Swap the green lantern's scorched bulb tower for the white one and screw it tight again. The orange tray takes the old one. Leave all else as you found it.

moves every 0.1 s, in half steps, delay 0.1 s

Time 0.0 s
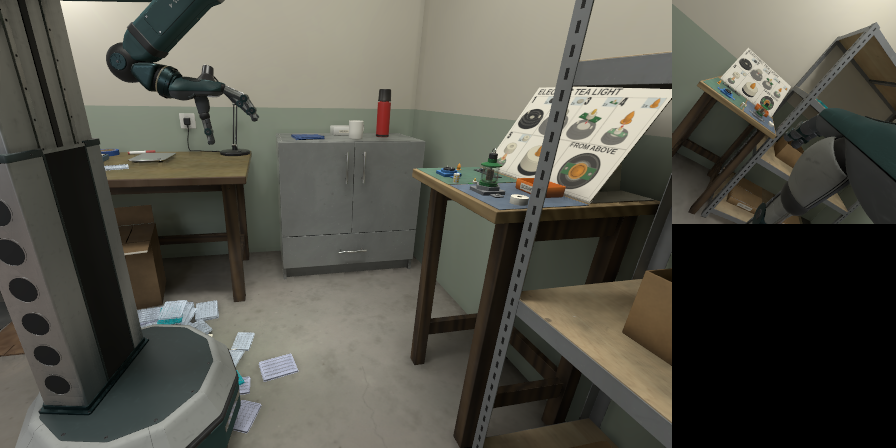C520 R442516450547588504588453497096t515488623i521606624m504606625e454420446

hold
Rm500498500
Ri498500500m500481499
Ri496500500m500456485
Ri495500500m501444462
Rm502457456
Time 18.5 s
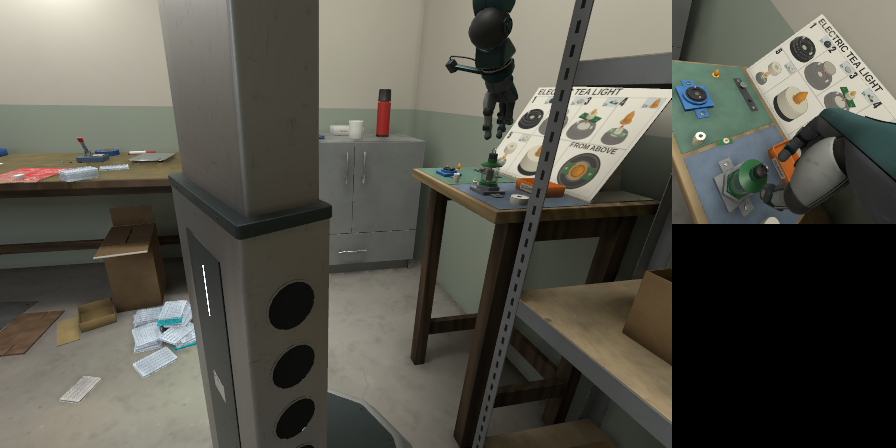C520 R599520463499600500581501559020t515522624i515571625m506543574e567380435

R507554506
R500544500
R500530500
R499514498
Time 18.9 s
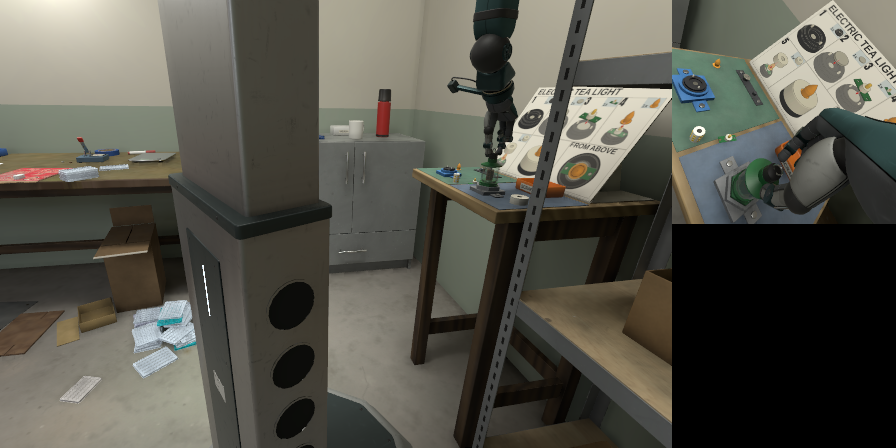C520 R600529464499600500581501559020t515522624i515571625m506543574e568389436

hold
R499500498
hold
Rt500504500i500496500
hold
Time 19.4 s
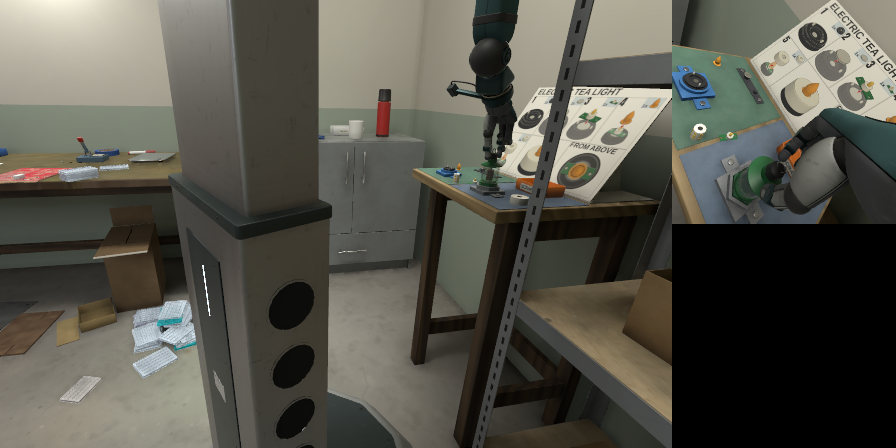C520 R600530463500600500581500559019t515523624i515571625m506543574e568390436

Ri500496500
Rt500503500i500495500
Rt500503500
Ri500495500
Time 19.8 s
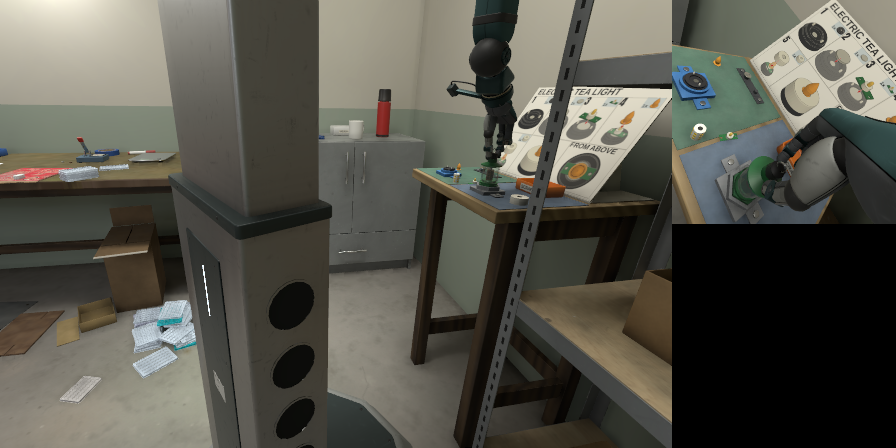C520 R600530463500600500581500559012t516527624i516565625m506543574e568390436

Rt500503500i500495500
Rt499503500i500495500
Rt499503500i500495500
Rt499500500i500498499
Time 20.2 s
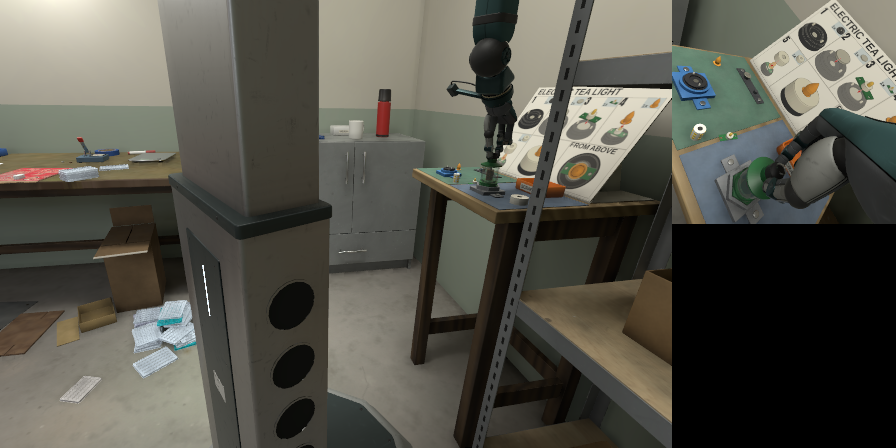C520 R600530463500600500581500559008t515530624i515562626m506543574e568390436

Rt501504499i501494498m500500499
Rt501508498i501491497m500500497
Rt501510497i501490497
Rt501511497i502490497m500500497
Rm500500497
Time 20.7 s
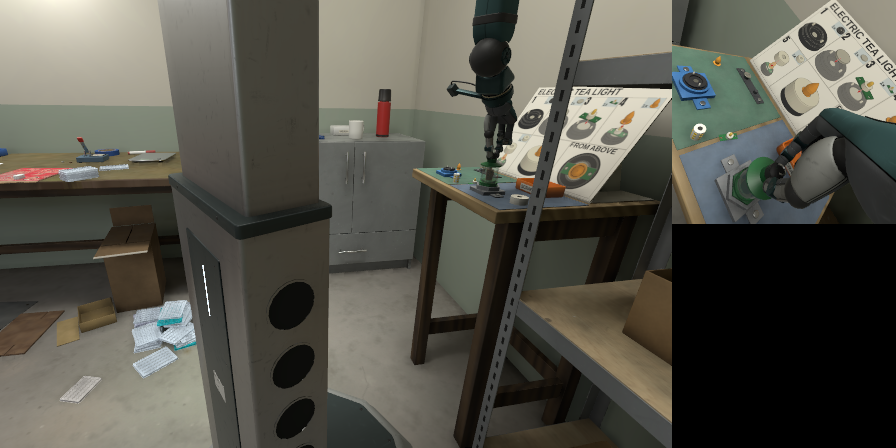C520 R600530463500600500581500559006t515530624i516560625m506544571e568390436

Rm500500497
Rm500500497
Rm500500501
Rt500500499i500500499m500500503
Rt500495500i500505500m500500504
Rm500501504
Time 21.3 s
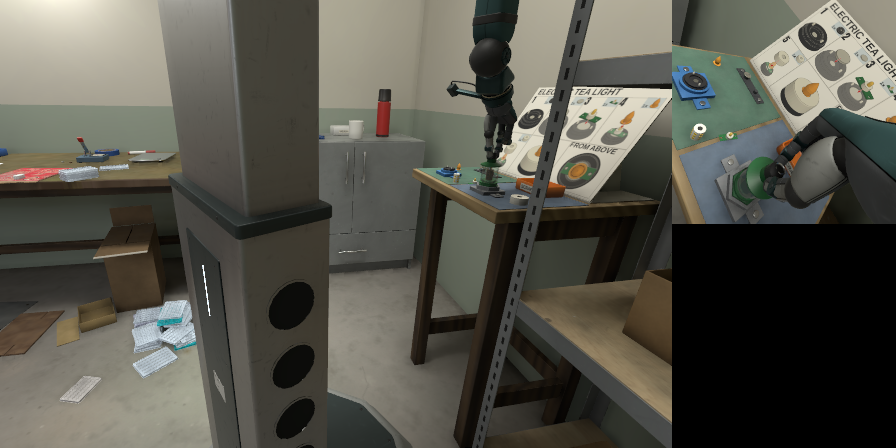C520 R600530463500600500581500559008t515529624i516561625m506543571e568390436

Rt501497500i499503500
Rm500500503
Rm500500502
Rt501503500i500497500m500500502
Rt501508499i501491499
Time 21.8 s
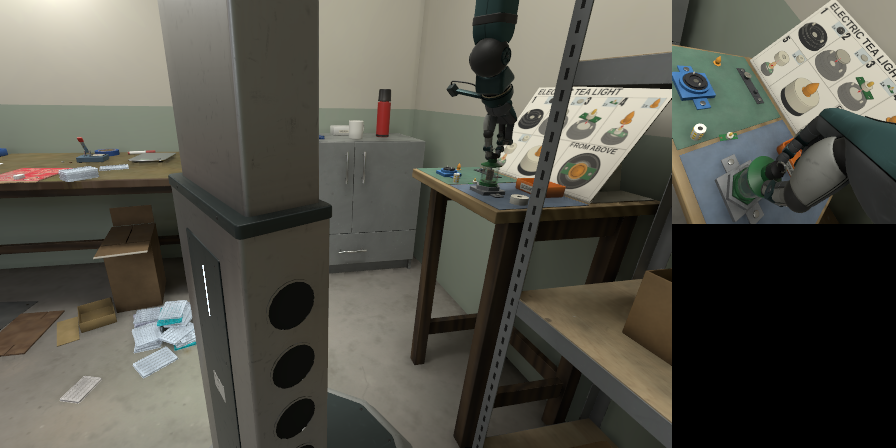C520 R600530463500600500581500559013t516526624i515565625m506544575e568390436

Rt501514497i502486497
Rt498513497i502485496m500500501
hold
Rt497512497i503487496
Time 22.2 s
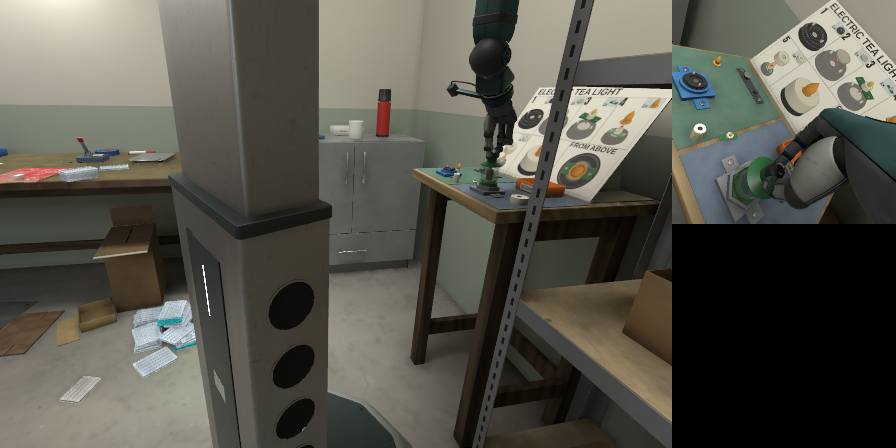C520 R600530463500600500581500559007t516530624i516560625m506544577e568390436

Rt497513497
R500500500500498500500t497514497i504487496m500501501
Rt498514497i504486496
Rt499515497
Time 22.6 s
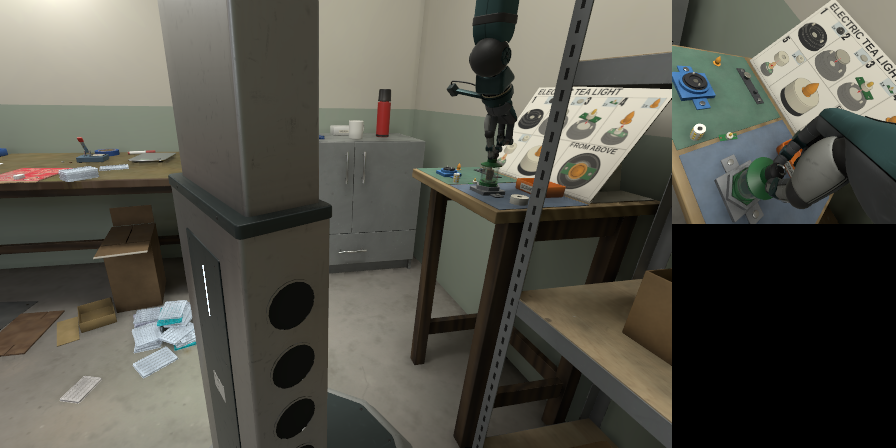C520 R600530463500600500581500559005t510532624i520559626m506545577e568390436

R500500500500500500500t500515497i502485495
hold
Rt497502500i503497499
Rt496500500i503499500
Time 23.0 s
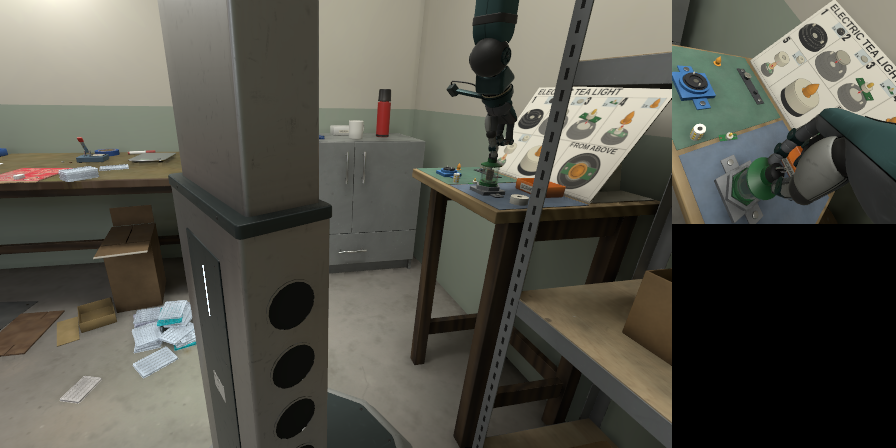C520 R600530463500600500581500559000t505535624i526556625m506545578e568390436

Rt495498500i504501500
Rt497497500i502503500
Rt503494500i497506500
Rt510492500i490507500
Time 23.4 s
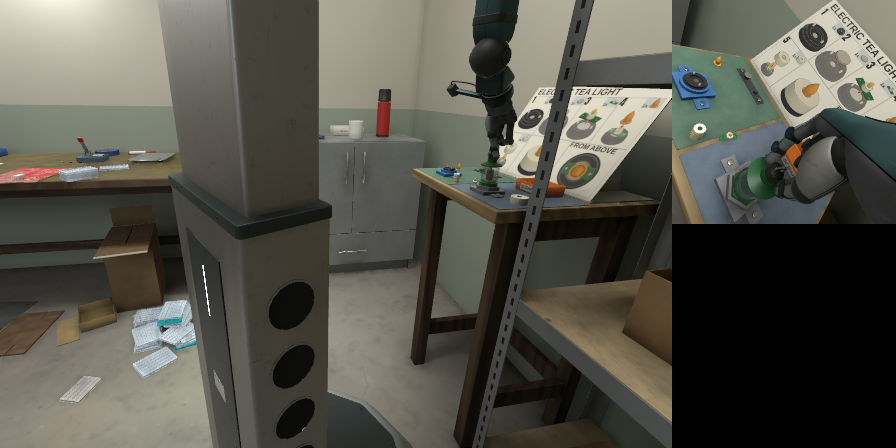C520 R600530463500600500581500559004t501533624i530558625m506545578e568390436

Rt515493500i487506500
Rt512497500i490501500
Rt507505499i495495499
Rt503512498i500488497
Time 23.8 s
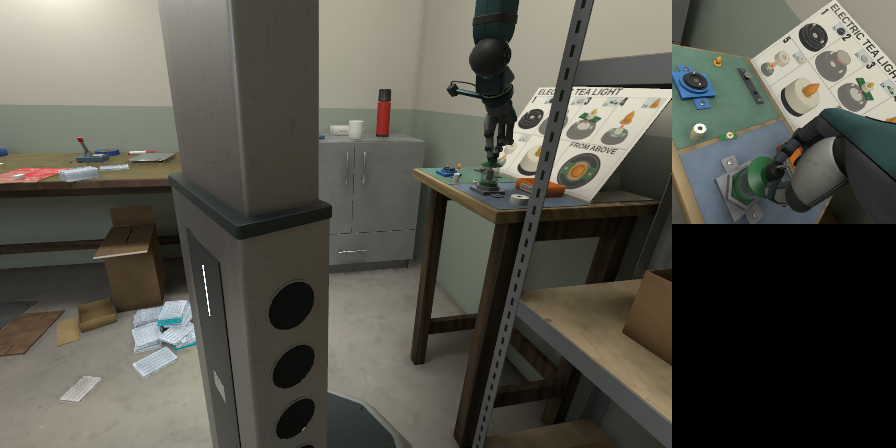C520 R600530463500600500581500559013t516526624i516564626m506545578e568390436

Rt501515497i502485496
Rt498512497
Rt497512497
Rt497512497i503487496
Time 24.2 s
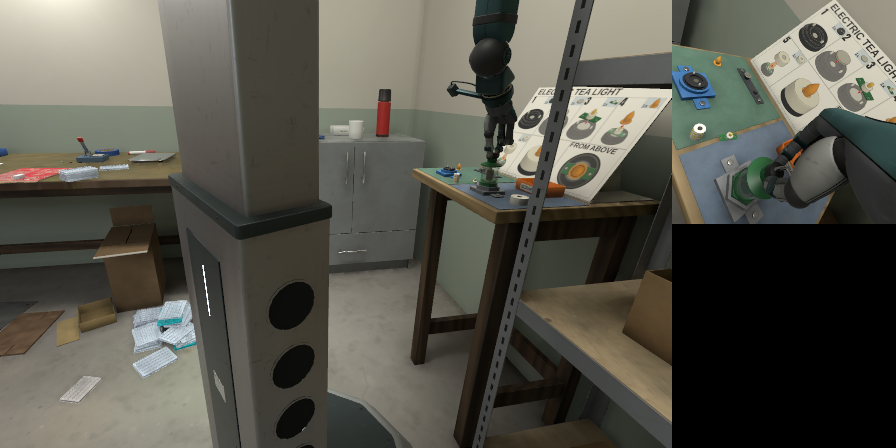C520 R600530463500600500581500559007t516531624i516560625m506545578e568390436

Rt497513497
Rt498514497i504486496
Rt499515497i503486496
Rt500515497
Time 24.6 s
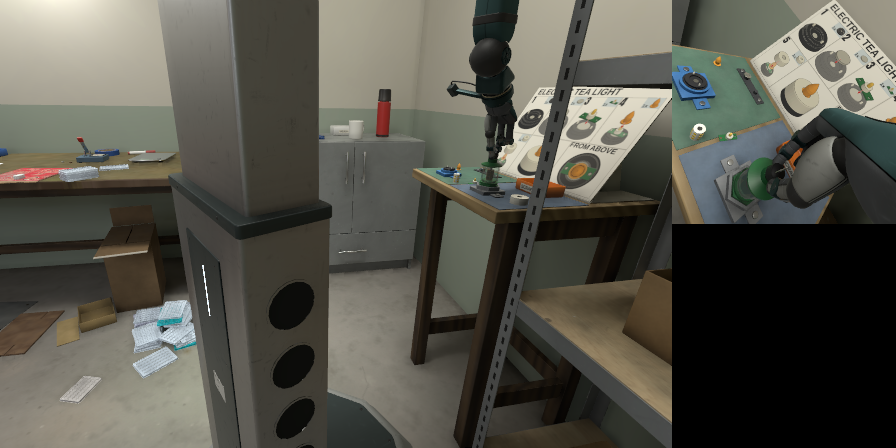C520 R600530463500600500581500559005t510532624i521559626m506545578e568390436

Ri500485495
Rt503514497
Rt497501500i504497499
Rt495499500i505500499
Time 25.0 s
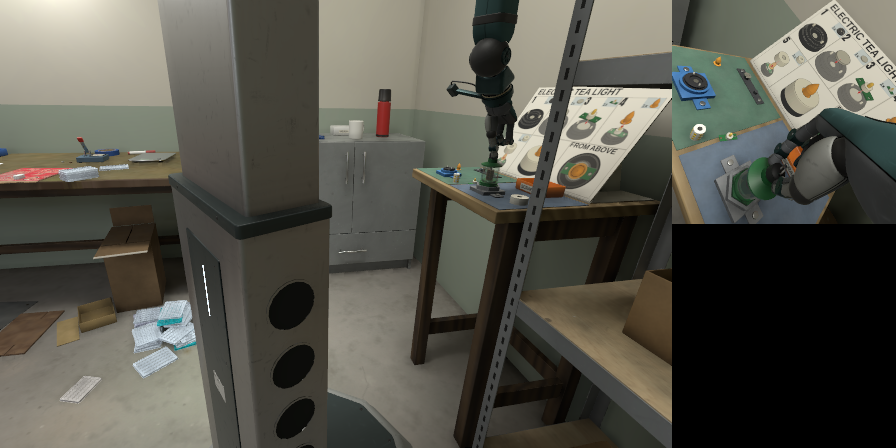C520 R600530464500600500581500559000t504535624i526556626m506545578e568390436

Rt496497501i505502500
Rt501495500i500505500
Rt508493500i493507500
Rt513493500i487506500
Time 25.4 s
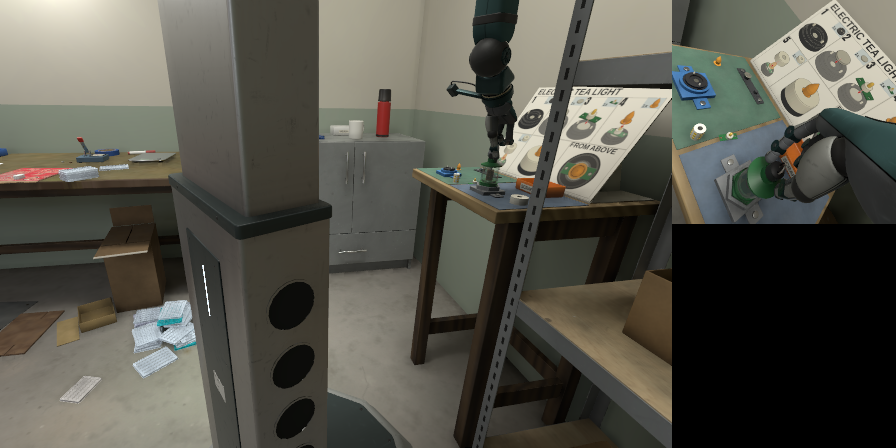C520 R600530463500600500581500559005t502532624i529559625m506545578e568390436

R500500500t513495500i488504500
Rt508501499i492498499
Rt504509498i498491498
Rt501514497i501485497
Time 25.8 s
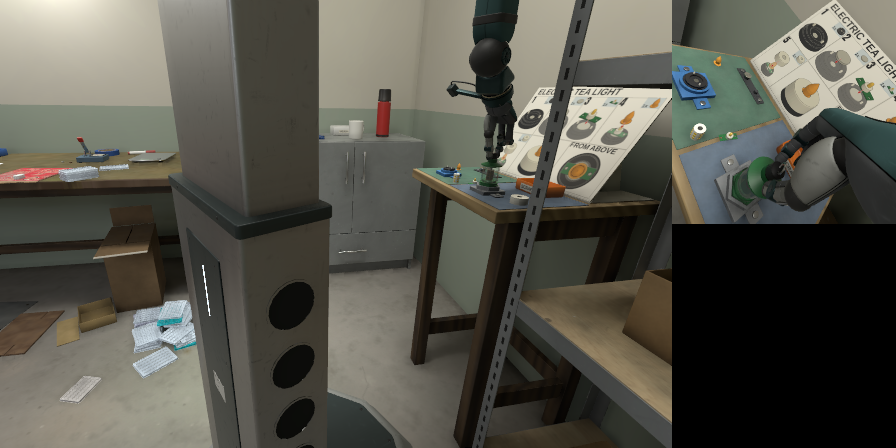C520 R600530463500600500581500559011t516528624i516563625m506545578e568390436

Rt498513497i502486497
hold
Rt497512497i503487496
Rt498513497i504487496
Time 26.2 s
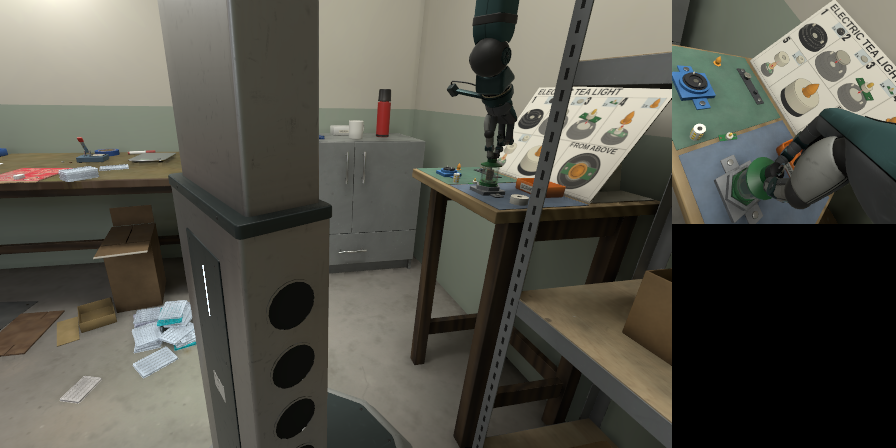C520 R600530463500600500581500559007t515530624i516560625m506545578e568390436

Rt498514497
Rt498514497i504486495
Rt499515497i503486495
Ri502485495
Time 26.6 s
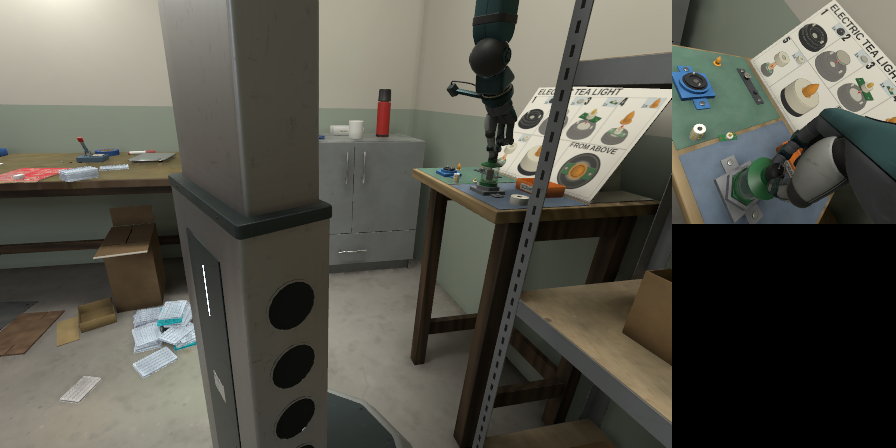C520 R600530463500600500581500559004t509533624i522559626m506545578e568390436

Rt502514498
Rt497501500i502497500
Rt496499500i503500500
Rt495497500i504501500
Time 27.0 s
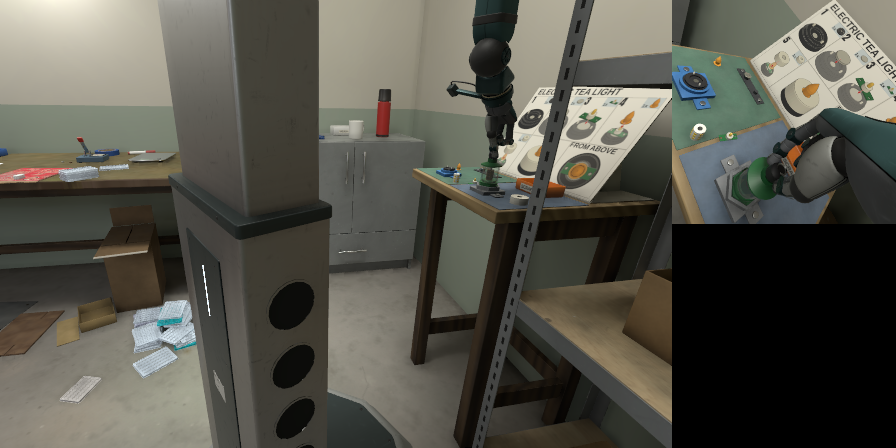C520 R600530463500600500581500559000t504536624i527556626m506545578e568390436

Rt499496500i502503499
Rt505493500i496506500
Rt512492500i489507500
Rt514494500i486506500
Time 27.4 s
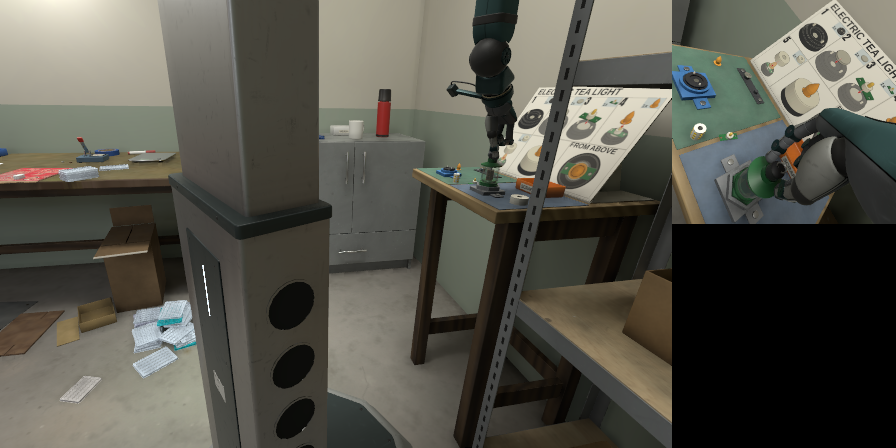C520 R600530463500600500581500559007t504530624i527561625m506545578e568390436

R500500500t510499500i490501500
Rt505506499i496493499
Rt502513498i501487498
Rt501514497i502485496
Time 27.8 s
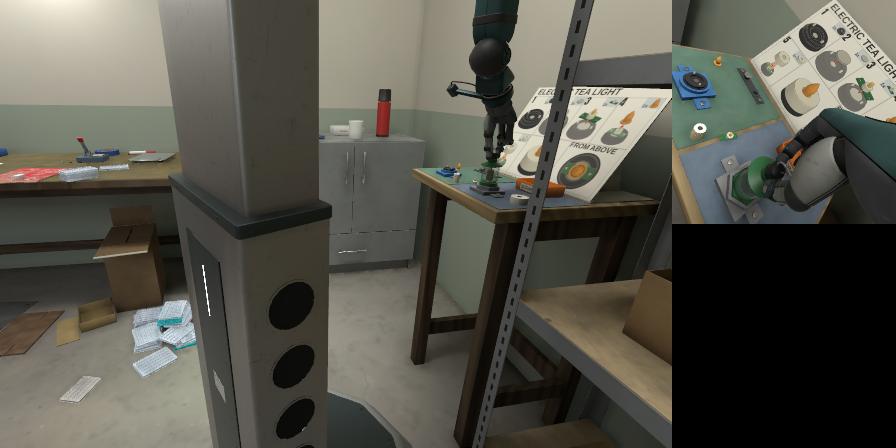C520 R600530463500600500581500559009t516529624i516562625m506545578e568390436

Rt498512497
Ri502487496
Rt497512497i503487496
Rt497513497i504486496
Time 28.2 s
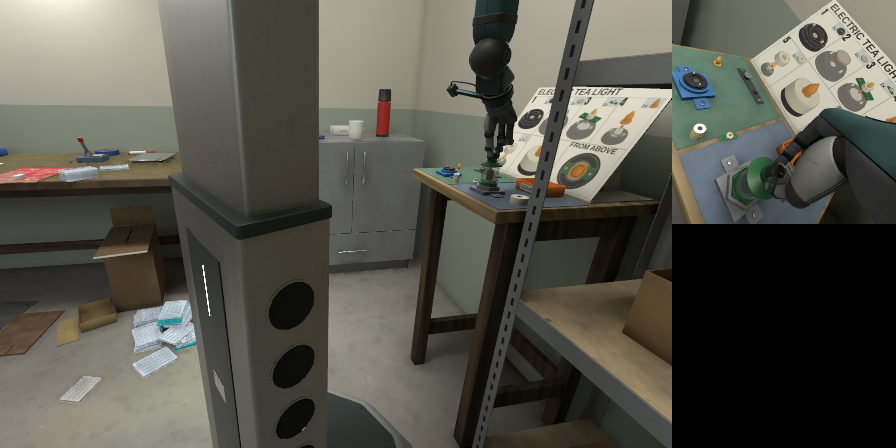C520 R600530463500600500581500559007t514531624i516560625m506545578e568390436

Rt498514497i505486496
Rt498515497
Rt500515497i502486495
Rt501515497i500485495
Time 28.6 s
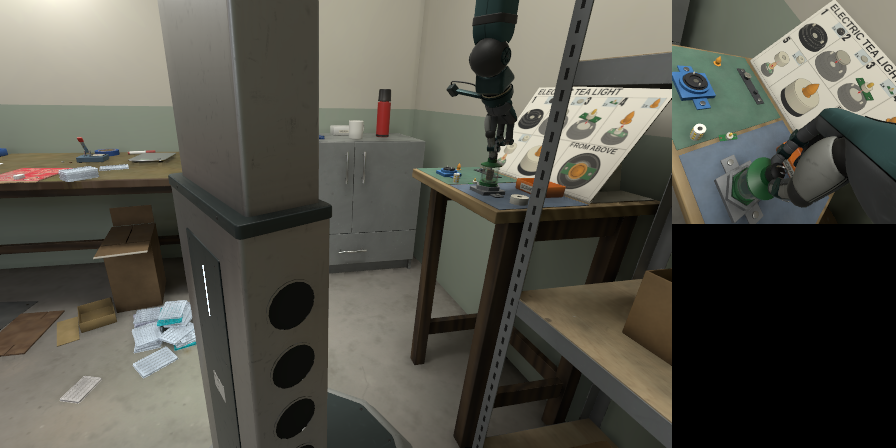C520 R600530464500600500581500559003t508533624i523558626m506545578e568390436

hold
Rt497500500i504498499
Rt496497501i505501500
Rt497496501i503503500
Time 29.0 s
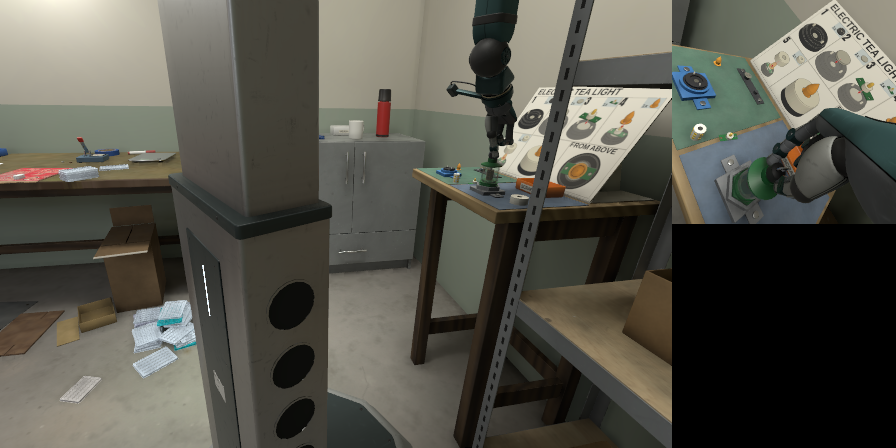C520 R600530464500600500581500559000t503536624i528556625m506545578e568390436

Rt502494500i498505500
Rt509493500i491507500
Rt514493500i487506500
Rt513496500i489503500
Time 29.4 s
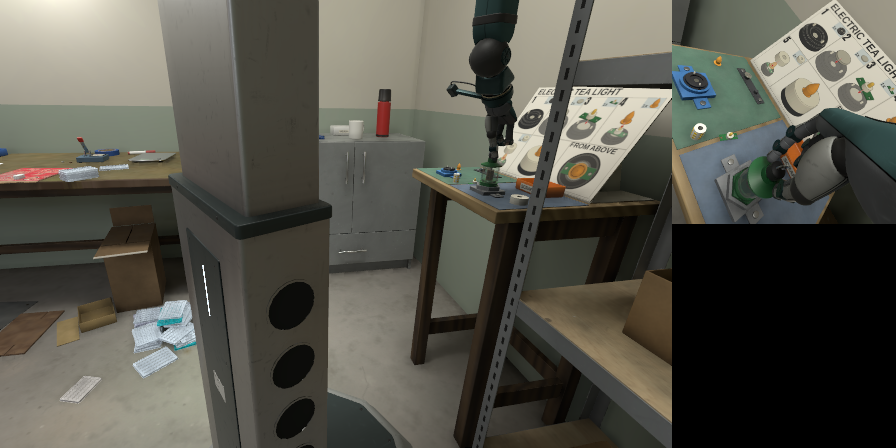C520 R600530463500600500581500559009t507529624i524562625m506545578e568390436

Rt508503499i494497499
Rt503510498i499489498
Rt501514497i501485497
Rt498512497i502487497
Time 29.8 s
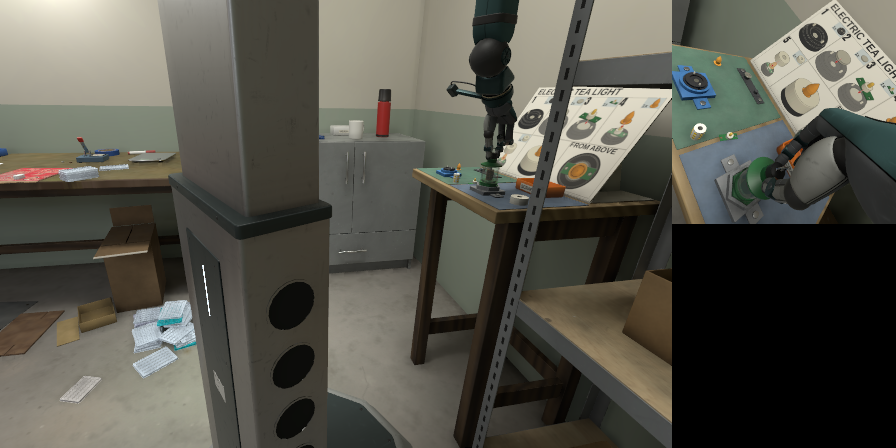C520 R600530463500600500581500559007t517530624i516560625m506545578e568390436

Rt497512497i502487496
Rt497512497i503487496
Rt497513497i503487496
Rt498514497i504486496
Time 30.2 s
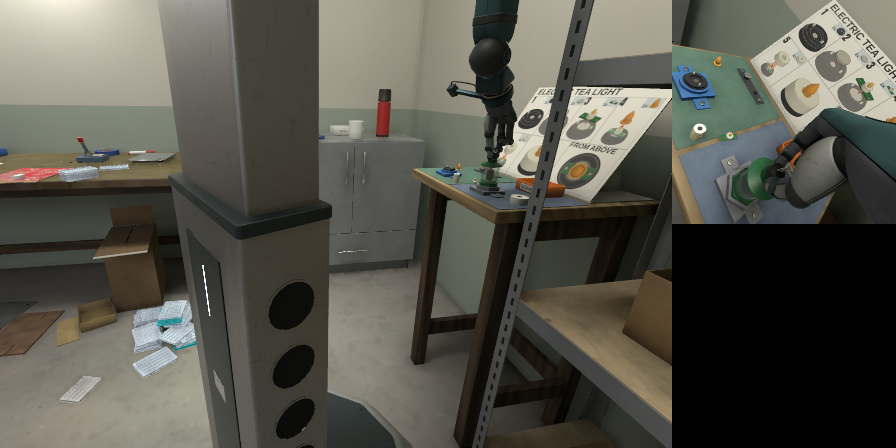C520 R600530463500600500581500559007t514531624i517560626m506545578e568390436

Rt498515497i504486495
Rt499515497i503486495
Rt500515497i501485495
hold
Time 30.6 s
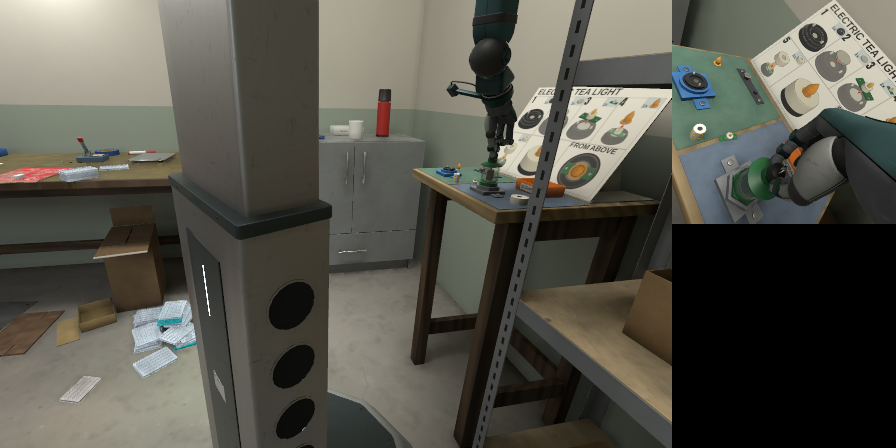C520 R600530463500600500581500559003t507534624i524558626m506545578e568390436

Rt497501500i503497500
Rt496498500i505500500
Rt496497500i505501499
Rt500496500i501504499
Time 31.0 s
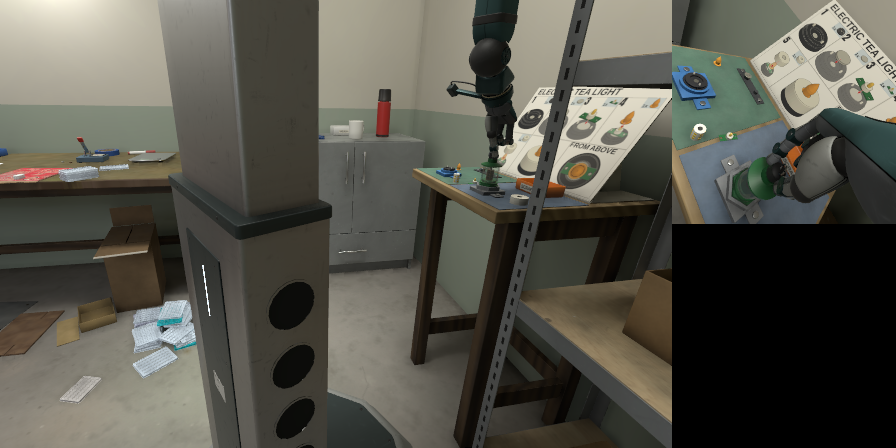C520 R600530463500600500581500559001t503535624i529556626m506545578e568390436

Rt506493500i494507500
Rt512493500i488507500
Rt514494500i487505500
Rt509500500i491499500
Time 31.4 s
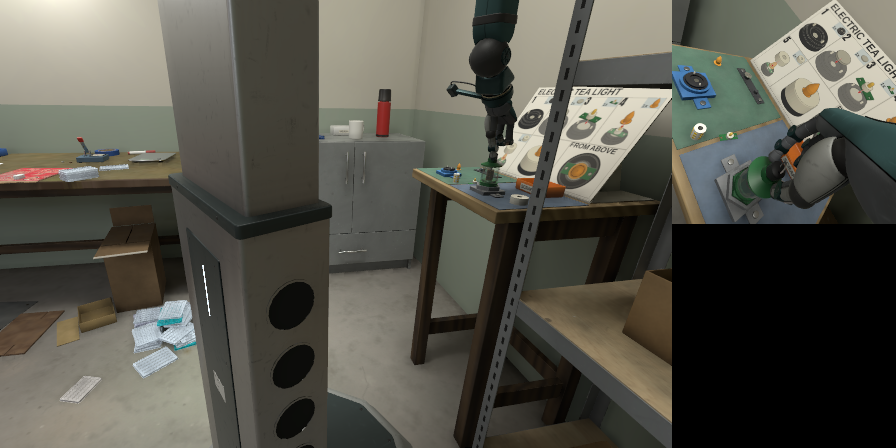C520 R600530463500600500581500559011t510528624i522564625m506545578e568390436

Rt505507499i497492499
Rt502514497i501486497
Rt498513497i502485496
hold
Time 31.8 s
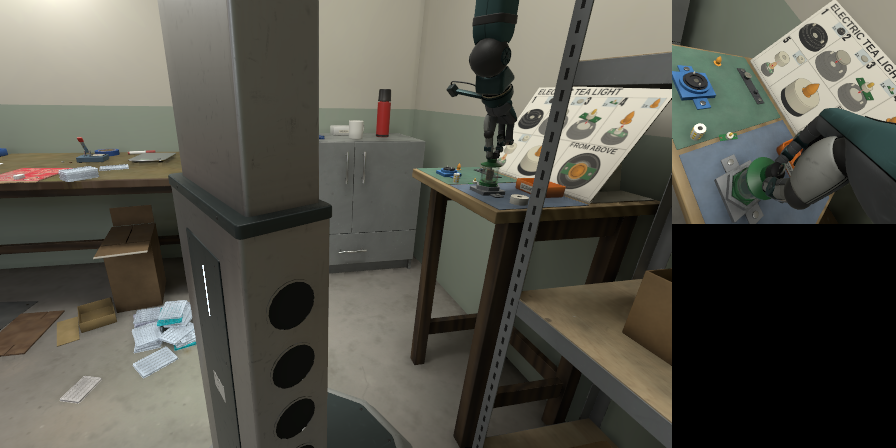C520 R600530463500600500581500559007t516531624i516560625m506545578e568390436

Rt497512497i503487496
Rt498513497
Rt498514497i504487496
Rt499514497i504486496
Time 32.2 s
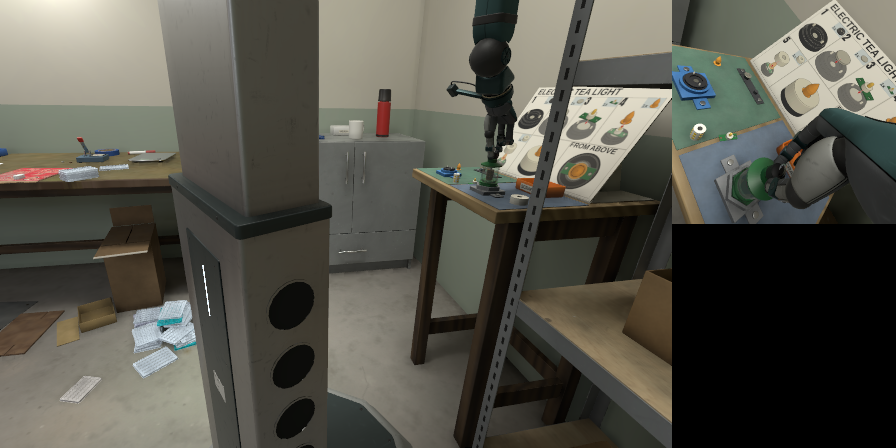C520 R600530463500600500581500559006t512531624i518560626m506545578e568390436

Rt499515497
Rt500515497i501485495
Ri500486495
Rt497502500i503497499
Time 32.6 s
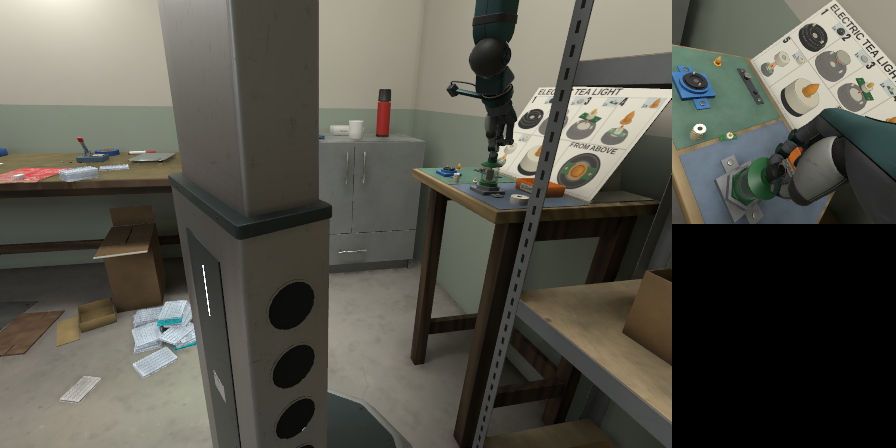C520 R600530464500600500581500559001t506535624i525557626m506545578e568390436

Rt496500500i504499499
Rt495497500i504501500
Rt498497500i502502500
Rt504494500i497506500
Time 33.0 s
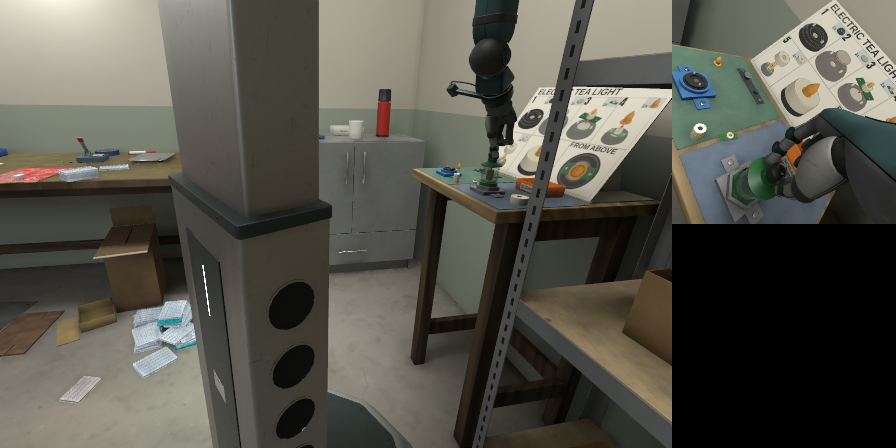C520 R600530463500600500581500559002t501534624i530557625m506545578e568390436

Rt510492500i490507500
Rt514493500i486506500
Rt511497500i489502500
Rt507505499i495495499
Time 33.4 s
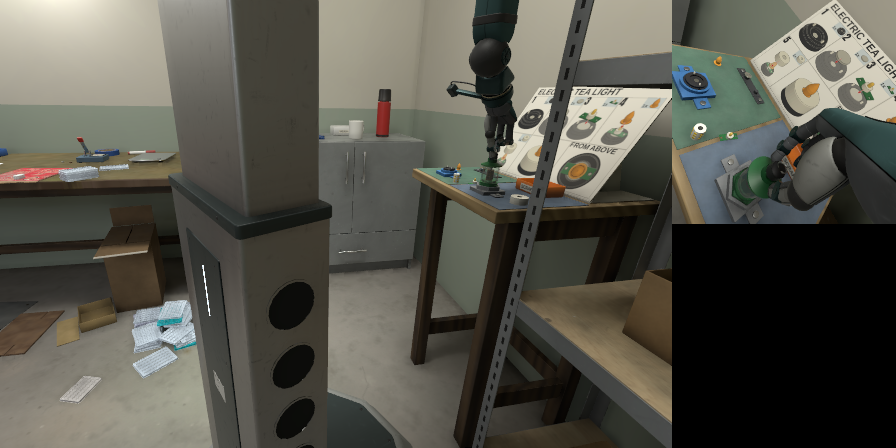C520 R600530463500600500581500559013t512526624i518564625m506545578e568390436

Rt503512498i500488498
Rt501515497i502485497
Rt498512497i502487496
hold
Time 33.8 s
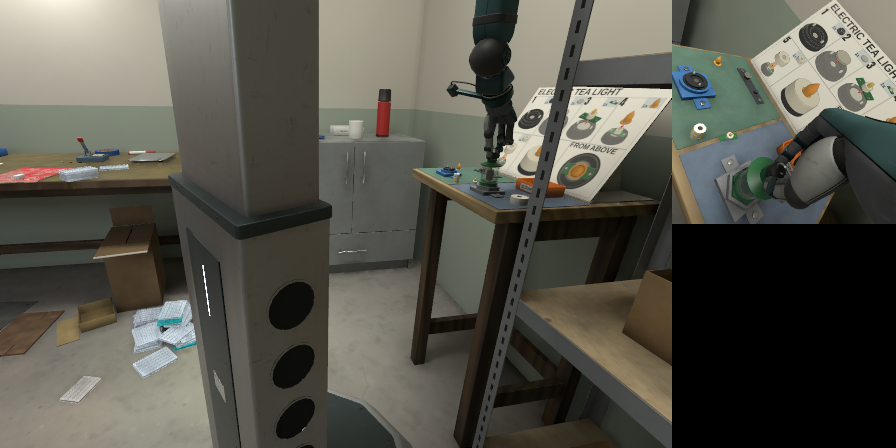C520 R600530463500600500581500559007t516531624i515560626m506545578e568390436

Rt497512497i504487496
Rt497513497i504487496
Rt497514497i504486496
Rt499514497i503486495
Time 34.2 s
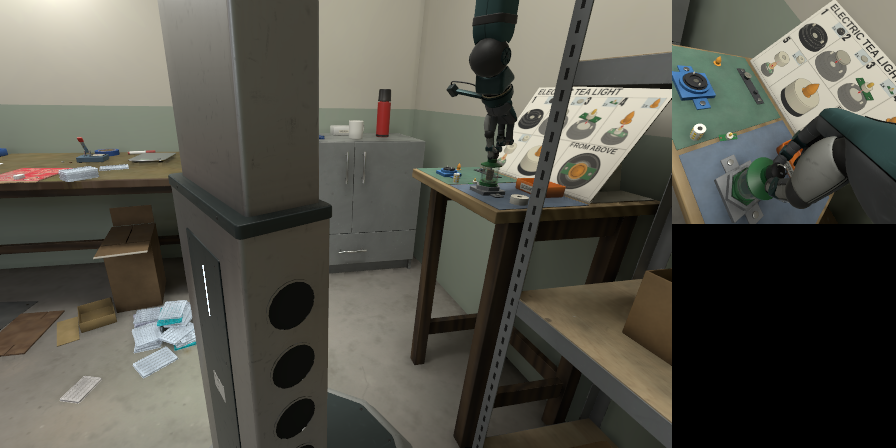C520 R600530463500600500581500559005t511532624i520559626m506545578e568390436

Rt500515497i502486495
Ri501486496
Rt503514498i499486496
Rt497501501i503498500
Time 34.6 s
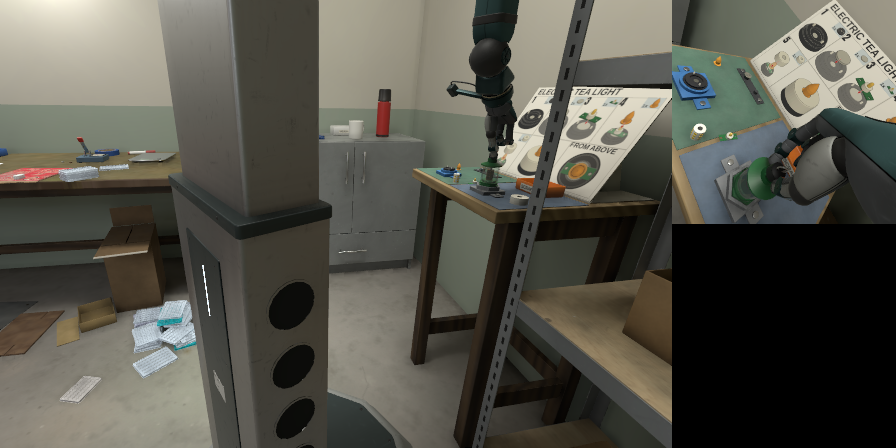C520 R600530463500600500581500559001t506535624i526557626m506545578e568390436

Rt495498500i504500499
Rt496496500i503502499
Rt500494500i499504500
Rt507492500i492507500
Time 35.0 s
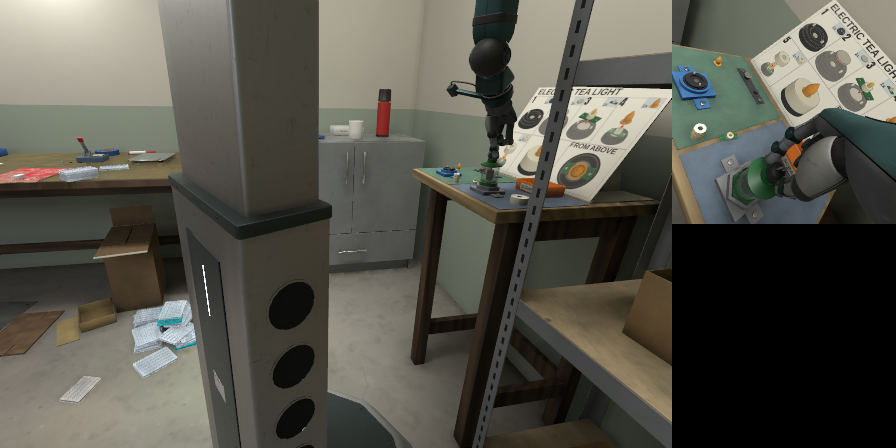C520 R600530463500600500581500559003t501534624i530557625m506545578e568390436

Rt513493500i487507500
Rt514495500i488504500
Rt509501499i493498499
Rt504509498i498490498
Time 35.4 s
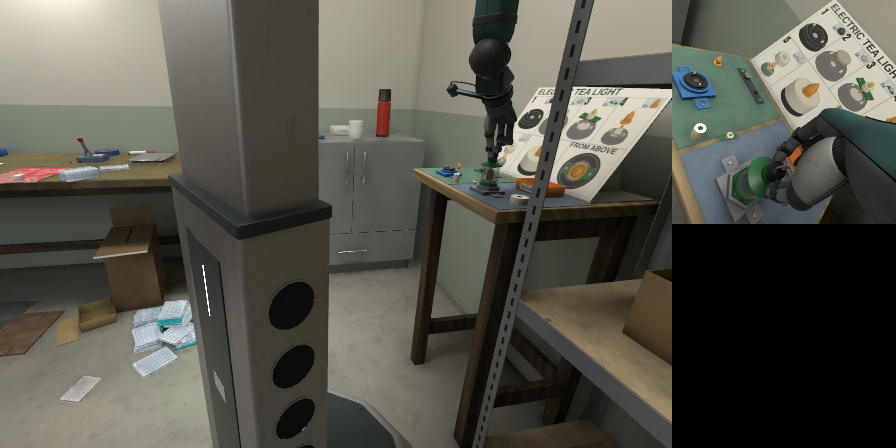C520 R600530463500600500581500559014t515526624i517565625m506545578e568390436

Rt501515497i501485497
Rt498513497i502486497
Rt497512497
Ri503487496
